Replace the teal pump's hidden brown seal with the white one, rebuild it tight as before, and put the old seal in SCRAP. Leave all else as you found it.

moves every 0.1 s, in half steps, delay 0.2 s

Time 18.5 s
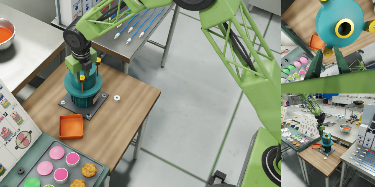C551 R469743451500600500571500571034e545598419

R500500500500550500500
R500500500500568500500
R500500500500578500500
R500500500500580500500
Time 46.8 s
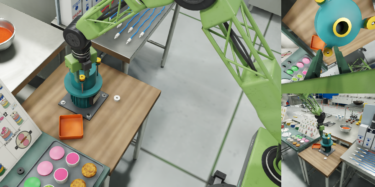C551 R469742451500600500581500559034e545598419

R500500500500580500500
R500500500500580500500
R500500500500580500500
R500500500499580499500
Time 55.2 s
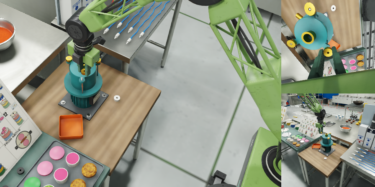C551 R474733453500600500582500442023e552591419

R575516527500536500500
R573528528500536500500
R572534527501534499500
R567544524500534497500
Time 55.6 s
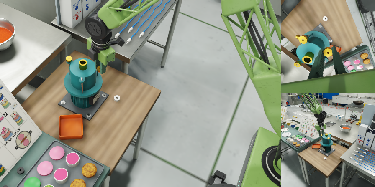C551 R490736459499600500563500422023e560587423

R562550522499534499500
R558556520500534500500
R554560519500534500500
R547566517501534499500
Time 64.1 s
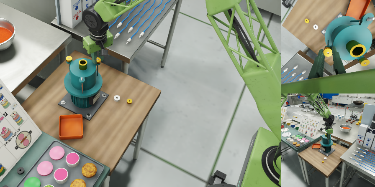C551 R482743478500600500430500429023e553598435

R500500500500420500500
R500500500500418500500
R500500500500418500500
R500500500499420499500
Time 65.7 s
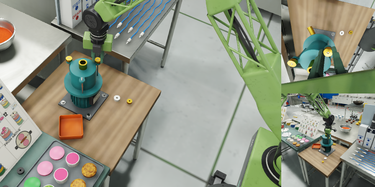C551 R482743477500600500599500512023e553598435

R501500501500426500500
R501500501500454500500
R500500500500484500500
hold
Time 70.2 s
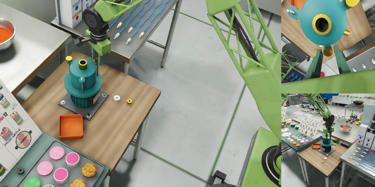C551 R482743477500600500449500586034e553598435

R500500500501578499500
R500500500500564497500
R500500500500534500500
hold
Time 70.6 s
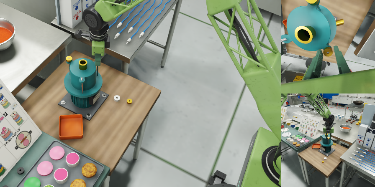C551 R482743477500600500506500600034e553598435

hold
R500500500500498500466
hold
hold
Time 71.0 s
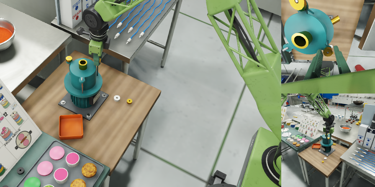C551 R482743478500600500515500599034e553598435

R500500500
hold
hold
R500500500500486500500
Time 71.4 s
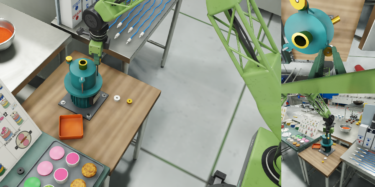C551 R482743477500600500514500599023e553598435

R500500500500454500500
R500500500500430500500
R500500500500422500500
R500500500500420500500
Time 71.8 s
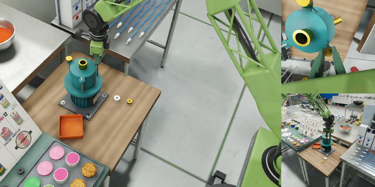C551 R482743477500600500491500600023e553598435

R500500500500420500500
R500500500500422500500
R500500500500422500500
R500500500500422500500
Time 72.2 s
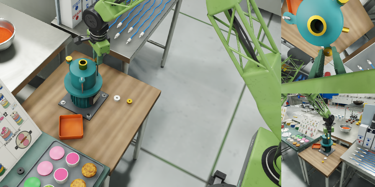C551 R482743477500600500436500577023e553598435

R500500500499422499500
R500500500499420499500
R500500500499420501500
R500500500500422500500
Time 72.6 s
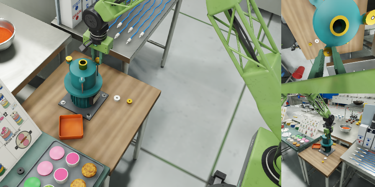C551 R482743478500600500404500527023e553598435

R500500500500422500500
R500500500500420500500
R500500500500420500500
R500500500500422500500
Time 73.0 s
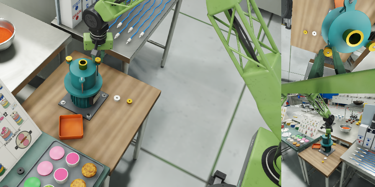C551 R482743477500600500405500468023e553598435

R500500500500422500500
R500500500500422500500
R500500500500422500500
R500500500500420500500
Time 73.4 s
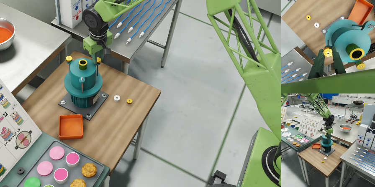C551 R482743477500600500441500420023e553598435

R500500500500420500500
R500500500500422500500
R500500500499422499500
R500500500499420499500
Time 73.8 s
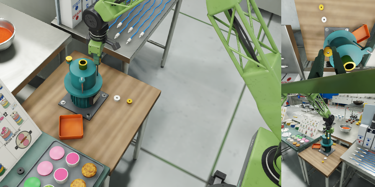C551 R482743477500600500497500400023e553598435

R500500500500420500500
R500500500499422501500
R500500500499422501500
R501500501500422500500
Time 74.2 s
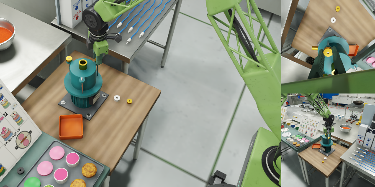C551 R482743477500600500554500416023e553598435

R500502500500422500500
R500502500500420500500
R500502500500420500500
R500502500500422500500
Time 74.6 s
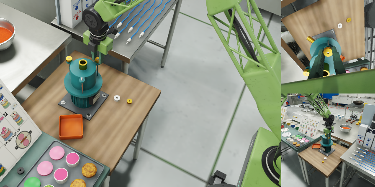C551 R482743477500600500592500461023e553598435

R500502500500422500500
R500502500500420500500
R500502500500420500500
R500502500500428500500
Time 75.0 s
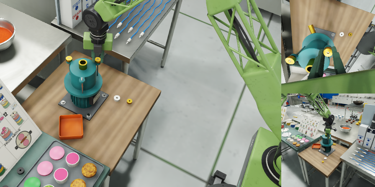C551 R482743477500600500598500521023e553598435

R500502500500456500500
R500502500500484500500
hold
hold
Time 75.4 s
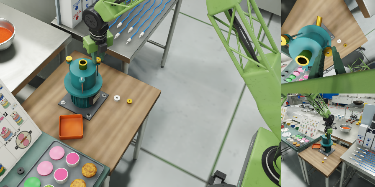C551 R482743477500600500580500559023e553598435

R500502500500500500511
hold
hold
hold
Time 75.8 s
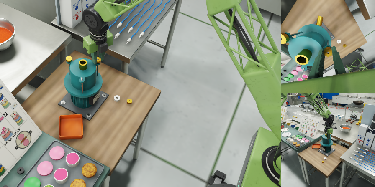C551 R482743477500600500580500560030e553598435

R500498500500504500500
R500498500500516500500
R500498500500532500500
R500500500500554500500
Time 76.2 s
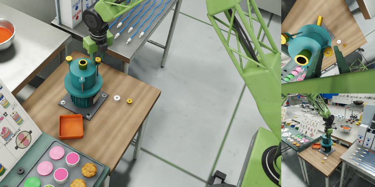C551 R482743477500600500582500558034e553598435

R500500500500570500500
R500500500500578500500
R500500500500580500500
R500500500500580500500
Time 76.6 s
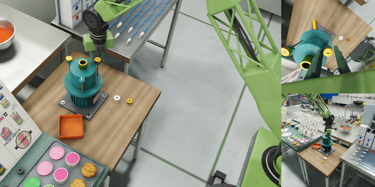C551 R482742477500600500598500518034e553598435

R500500500500580500500
R500500500500580500500
R500500500500580500500
R500500500500578500500
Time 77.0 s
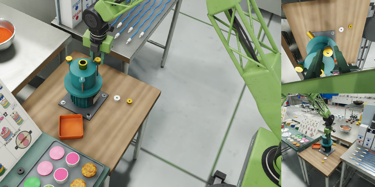C551 R482742477500600500591500458034e553598435

R500500500500578500500
R500500500500580500500
R500500500500580500500
R500500500500580500500
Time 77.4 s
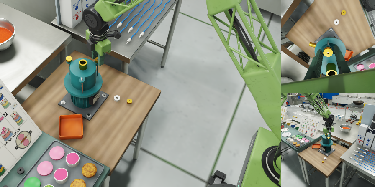C551 R482742477500600500550500414034e553598435

R500500500499580499500
R500500500499580499500
R500500500500580500500
R500500500500578500500
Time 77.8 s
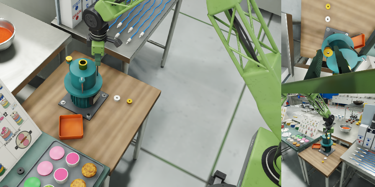C551 R482742477500600500491500400034e553598435

R500500500500578500500
R500502500501580499500
R500500500501580499500
R500500500500580500500
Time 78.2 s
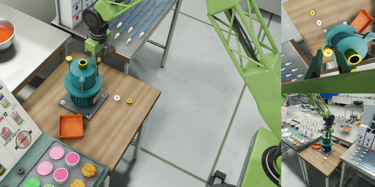C551 R482743477500600500436500423034e553598435

R500500500500580500500
R500500500500580500500
R500500500500580500500
R500500500500580500500
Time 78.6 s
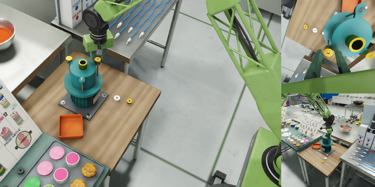C551 R482742477500600500403500474034e553598435

R500500500500578500500
R500500500500578500500
R500500500501580499500
R500500500501580499500
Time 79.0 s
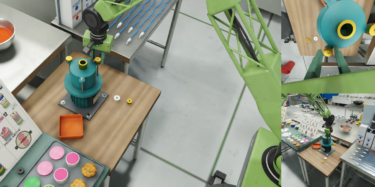C551 R482743477500600500406500534034e553598435

R500500500500580500500
R500500500500580500500
R500500500500580500500
R500500500500580500500
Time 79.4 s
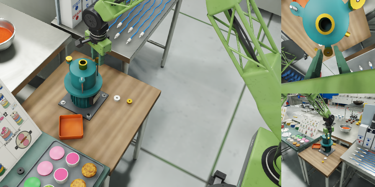C551 R482742478500600500443500582034e553598435

R500500500500580500500
R500500500500576500500
R500500500500548500500
hold
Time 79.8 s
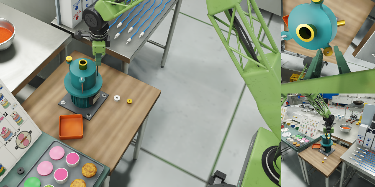C551 R482743477500600500500500600034e553598435

R500500500501502499500
R500502500501500499466
R499500499500500500500
hold
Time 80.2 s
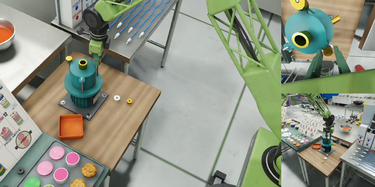C551 R482743477500600500515500599034e553598435

hold
hold
hold
R500500500500496500500
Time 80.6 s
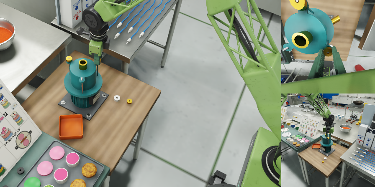C551 R482743477500600500515500599023e553598435

R500500500500470500500
R500500500500438500500
R500500500499424501500
R500500500499422501500
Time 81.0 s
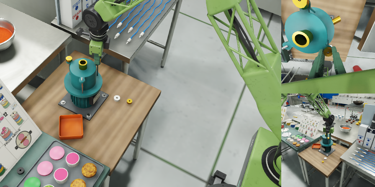C551 R482743477500600500498500600023e553598435

R500500500500422500500
R500500500500422500500
R500500500499420501500
R500500500499420501500
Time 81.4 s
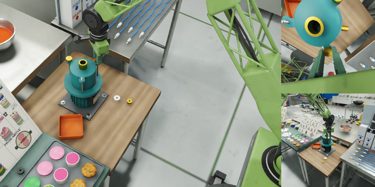C551 R482743478500600500442500582023e553598435

R500500500500422500500
R500500500500422500500
R500500500500420500500
R500500500500420500500
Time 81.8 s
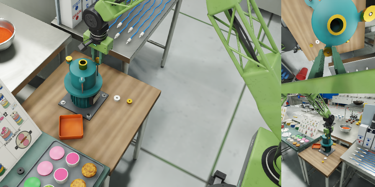C551 R482743478500600500406500534023e553598435

R500500500500422500500
R500500500500422500500
R500500500500422500500
R500500500500422500500
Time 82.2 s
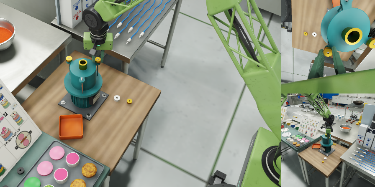C551 R482743478500600500403500475023e553598435

R500500500500420500500
R501500499500420500500
R501500499500422500500
R501500499500422500500
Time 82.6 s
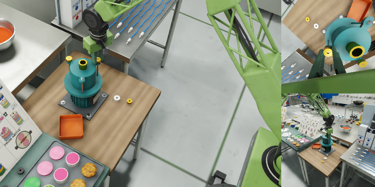C551 R482743478500600500435500424023e553598435

R500500500499420499500
R500500500499420499500
R500500500499422501500
R500500500499422501500
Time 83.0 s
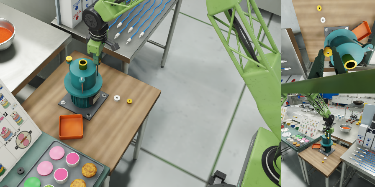C551 R482742477500600500490500401023e553598435

R501500501500422500500
R501500501500422500500
R500500500500420500500
R500500500500420500500
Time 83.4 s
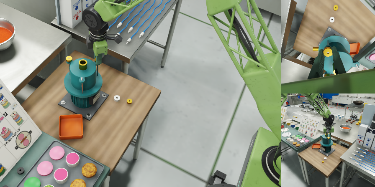C551 R482742477500600500547500412023e553598435

R501500501500422500500
R501500501500422500500
R501500501500420500500
R500500500500420500500
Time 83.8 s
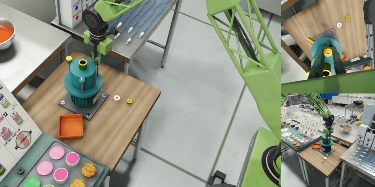C551 R482742477500600500589500455023e553598435

R500500500500422500500
R501500501500422500500
R501500501499422499500
R501500501499422499500
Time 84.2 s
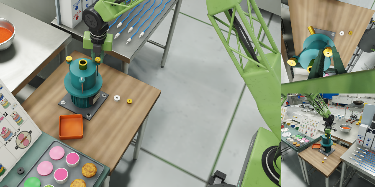C551 R482742477500600500599500513023e553598435

R500500500500438500500
R500500500500470500500
hold
hold
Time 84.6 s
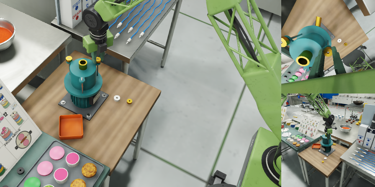C551 R482742477500600500581500559023e553598435

R500500500500500500511
hold
hold
hold
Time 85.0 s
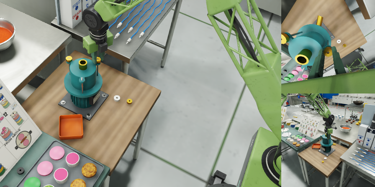C551 R482742477500600500580500560029e553598435

R500500500500504500500
R500500500500516500500
R500500500500532500500
R500500500500552500500
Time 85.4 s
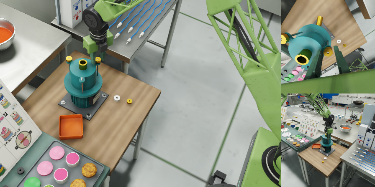C551 R482742477500600500582500558034e553598435

R500500500500570500500
R500500500500578500500
R500500500500580500500
R500500500500580500500
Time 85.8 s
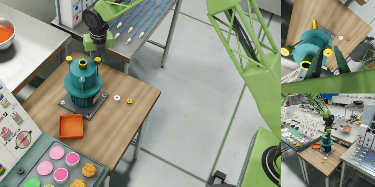C551 R482742477500600500598500518034e553598435

R500500500500580500500
R500500500500580500500
R500500500500580500500
R500500500500578500500
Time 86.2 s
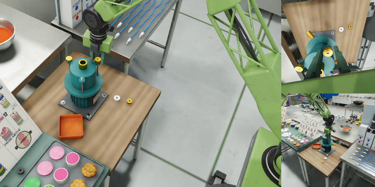C551 R482742477500600500591500458034e553598435

R500500500500578500500
R500500500499580499500
R500500500499580499500
R499500501501580499500
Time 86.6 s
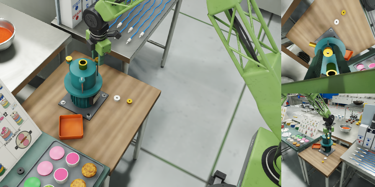C551 R482742477500600500550500414034e553598435

R500500500501580499500
R500500500500580500500
R501500501500580500500
R500500500500580500500
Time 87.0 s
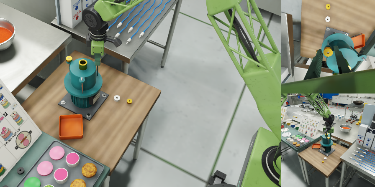C551 R482742477500600500491500400034e553598435

R499500499500578500500
R500500500500578500500
R500500500500580500500
R500500500500580500500
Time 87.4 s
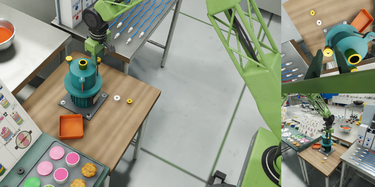C551 R482742477500600500436500423034e553598435

R500500500500580500500
R500500500501580499500
R500500500501580499500
R500500500500580500500
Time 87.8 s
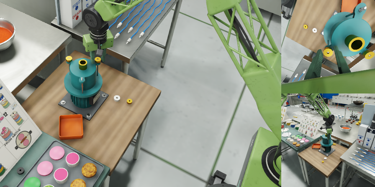C551 R482742477500600500403500474034e553598435

R500500500500578500500
R500500500500578500500
R500500500500580500500
R500500500500580500500
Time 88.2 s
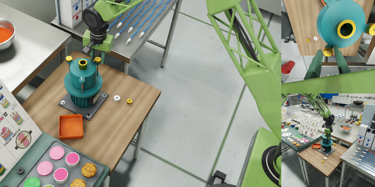C551 R482742477500600500406500534034e553598435

R500500500500580500500
R500500500500580500500
R500500500500580500500
R500500500501580499500
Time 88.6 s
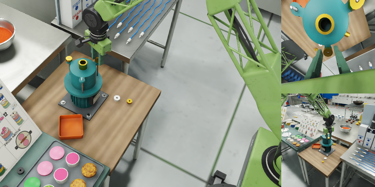C551 R482742477500600500443500582034e553598435

R500500500501580499500
R500500500500576500500
R500500500500548500500
R500500500500516500500
